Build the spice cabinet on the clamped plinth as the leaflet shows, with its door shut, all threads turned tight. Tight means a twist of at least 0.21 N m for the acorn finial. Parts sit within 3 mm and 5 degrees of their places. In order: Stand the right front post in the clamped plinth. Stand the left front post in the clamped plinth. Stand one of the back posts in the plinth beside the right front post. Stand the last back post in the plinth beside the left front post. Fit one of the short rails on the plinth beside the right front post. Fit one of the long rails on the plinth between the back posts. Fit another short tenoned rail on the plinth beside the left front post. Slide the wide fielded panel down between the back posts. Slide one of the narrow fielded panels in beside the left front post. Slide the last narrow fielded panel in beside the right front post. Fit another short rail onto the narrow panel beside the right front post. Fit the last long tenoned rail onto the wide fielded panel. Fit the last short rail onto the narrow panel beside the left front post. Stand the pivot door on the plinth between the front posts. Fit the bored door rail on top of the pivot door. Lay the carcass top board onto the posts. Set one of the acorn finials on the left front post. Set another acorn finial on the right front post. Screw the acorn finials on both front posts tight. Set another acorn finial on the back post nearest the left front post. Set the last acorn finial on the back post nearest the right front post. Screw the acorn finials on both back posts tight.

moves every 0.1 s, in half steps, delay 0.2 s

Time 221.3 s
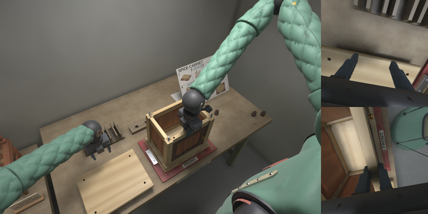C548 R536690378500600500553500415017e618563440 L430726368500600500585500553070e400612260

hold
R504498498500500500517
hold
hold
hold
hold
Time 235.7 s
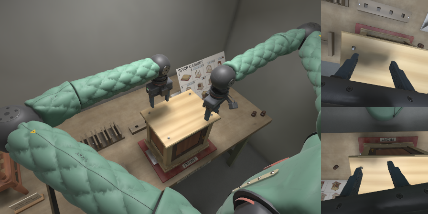C548 R563668388501600500430501429056e673605447 L502669404501600500585499552070e415597313

R567496586501474498500e606510455 L414484445499498502500
R569498587502474501500e597508449 L409488453
R570500585502474501500e585508449 L410492456
R571498586501474498500 L409488458
R571500586501474498500 L408488455e484508422
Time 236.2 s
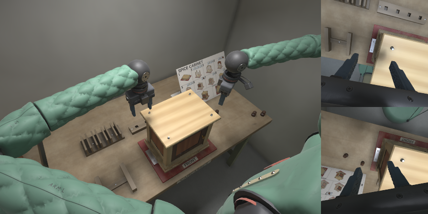C548 R582668413500600500449500414056e706607433 L481665388500600500585500553070e405597287

R572504585502474501500 L414488456e489500430
R578512576502472501500 L447492472e493502458
R584522570501472498500 L481498488
R587532565501472498500
R588542556500472500500 L502498501
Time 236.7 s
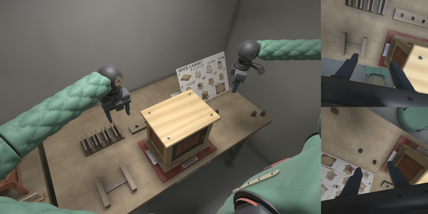C548 R605670438500600500475500403056e731609415 L459662378501600500585499553070e401598266

R590550544502470501500
R591556532502470501500
R588562521500472500500
R587564516501474498500
R586568513501474498500
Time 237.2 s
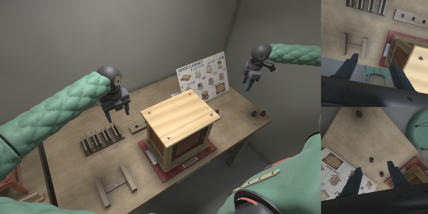C548 R628684451499600500501500400056e745613399 L459662378500600499585500553070e401598266

R584570512502474501500
R583570511500474500500
R587572511500474500500
R585570510500474500500
R585570510502474501500e513504475
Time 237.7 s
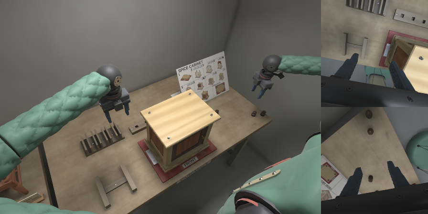C548 R652703455499600499526500403056e754613387 L459662378500600499585500553070e401598266

R584568512502474501500e510506480
R584570512501476498500e506504487
R572570509501480498500e497504501
R559572508500482500500
R533544504
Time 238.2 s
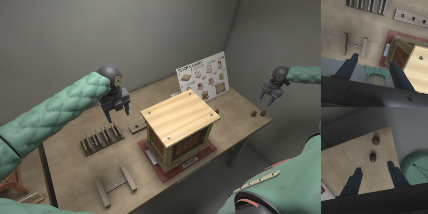C548 R674723458499600499547500412056e758613380 L459662378500600499585500553070e401598266

R511512497501496498500
hold
hold
hold
hold
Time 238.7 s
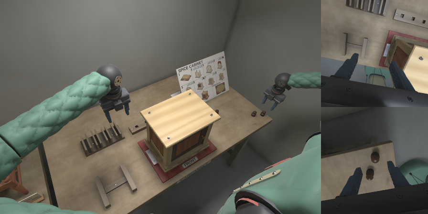C548 R681732459500600499553500415056e758614380 L459662378500600499585500553070e401598266

hold
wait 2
R495494497 L497500493
L495500492
hold
hold
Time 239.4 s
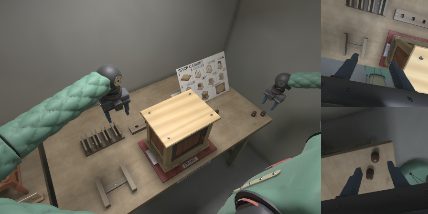C548 R680731459500600499553500415056e757614381 L459663378500600499585500553070e401599265

R499498497
hold
R500520496
R500552496
R502570497
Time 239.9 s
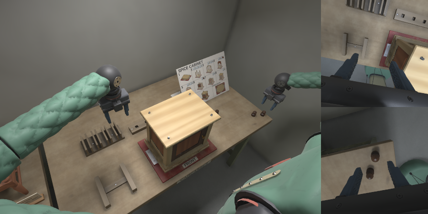C548 R680733459499600499553500415056e757614382 L459663377500600499585500553070e401599265

R502570497
R500558496
R499540497
R500522496
hold
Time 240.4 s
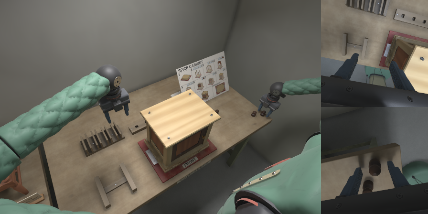C548 R680750459500600499553499415056e752616390 L459663378500600499585500553070e401599265

R499498497
R501496498502500501460
R501496498500500500460
R499496497500502500460
R498496499500500500460
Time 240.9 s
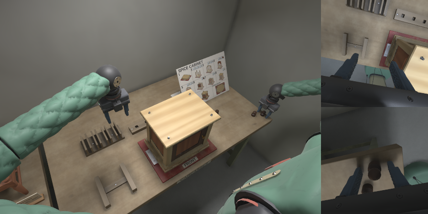C548 R680751459499600500553500415056e752617390 L459663377500600499585500553070e401599265

R499496497500500500468
hold
hold
hold
hold
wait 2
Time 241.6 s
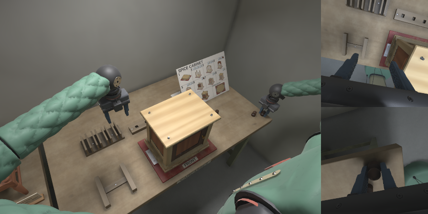C548 R680751459499600499553500415027e752617390 L459663377500600499585500553070e401599265

hold
R491452492500494500500
R480406487500486500500
R466386479500476500500
R456390473500468500500
R452398471500466500500e510498480
R450398471500464500500e508502484
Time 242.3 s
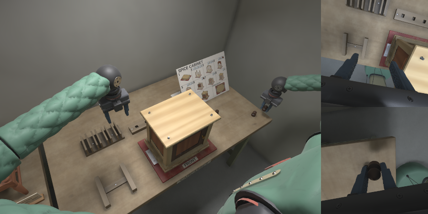C548 R674731455499600500566500425027e757613382 L459662377500600499585500553070e401599265

R450398471500464500500e505500489 L500498500
R451398470500464500500e499500497
R452398468499464502500
R452400468497464501500
R449398469498464499500
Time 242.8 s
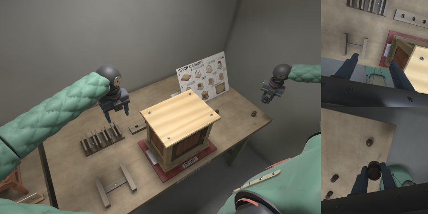C548 R662707448500600500585500448027e759613377 L459663378500600499585500553070e401598265

R448398470500464500500
R452400471500466500500
R451396470500464500500
R449398469500464500500
R447400467500464500500
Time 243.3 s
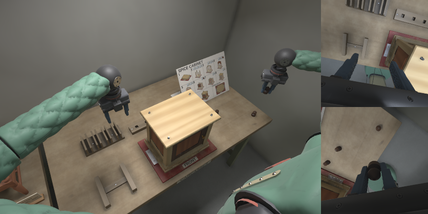C548 R648677440500600500598500482027e758612379 L459663378500600499585500553070e401599265

R442404464498462499500
R437412461497462501500
R428424456499460502500
R418432450500458500500
R413446446500460500500e432484587
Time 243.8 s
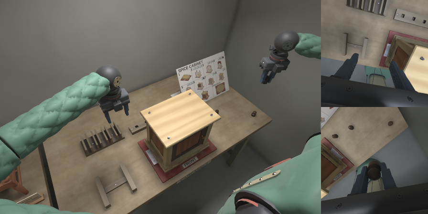C548 R633655432500600499599500514027e753611388 L459663378500600499585500553070e401599265

R407458445500460500500e423478591
R404472443500460500500e416476594
R403484440500462500500e405480594
R403490440499464502500e400480589
R401496439499464502500e387476588
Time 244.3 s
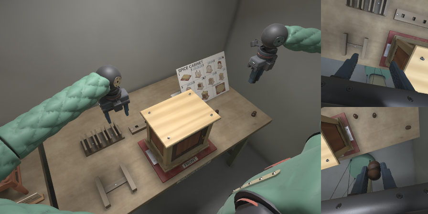C548 R609644418501600500587499550027e736606410 L459663378500600499585500553070e401598265

R401498439499466502500
R401500439500464500500
R401504439500464500500
R401508439499464502500e363490566
R405514441499464502500e360494555
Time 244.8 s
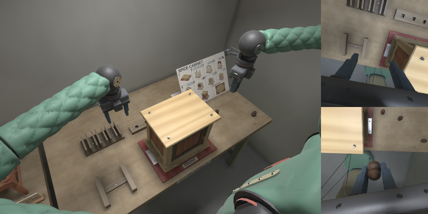C548 R582644402501600500565499576027e707600432 L459663377500600499585500553070e401598265

R406518442500464500500e359498549
R406522442500464500500e359504542
R405526441499464502500e355514533
R408532443499464502500e359522523
R411536445499464502500e367522514
